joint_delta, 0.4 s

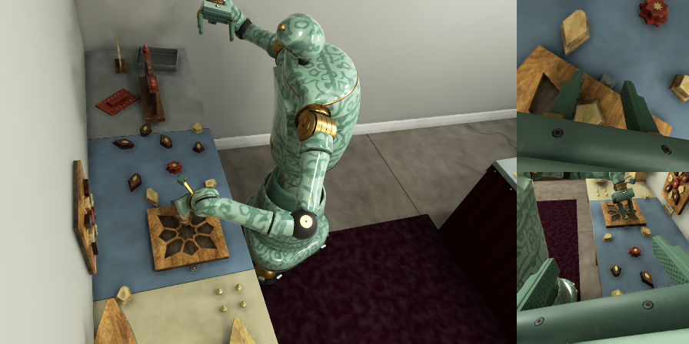R joints 66 62 -10 116 -75 100 -74, 396 -229 387, 0 92 -40, 97 10 23, 110. L joints 33 62 -21 101 -104 74 -67, 536 300 71, 35 -62 -71, -87 -49 0, 45. Torso joints 243. Base. Camera 550 1148 1161, -20 -65 -73, -98 14 14

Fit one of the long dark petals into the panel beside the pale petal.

R498500501500500500499500 L622375412493400544556511 B500500500
